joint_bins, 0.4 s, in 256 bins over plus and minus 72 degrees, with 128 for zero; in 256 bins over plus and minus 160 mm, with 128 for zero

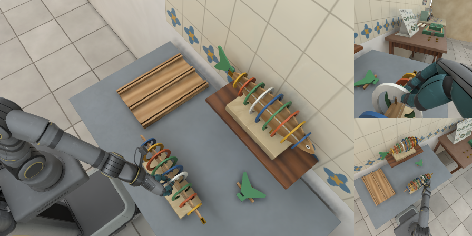R joints -15 12 -62 123 30 -1 35, 413 -340 256, 62 -6 -78, -6 -100 3, 2, tips 13 31 105, 18 45 106, 3 46 105. Torso joints 584. Base. Camera 327 -507 1145, 25 35 -90, 80 -60 -1

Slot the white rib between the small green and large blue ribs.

150 129 151 129 122 122 134 0 128 128 128 128 128 128 128 128 128 128 128 128 128
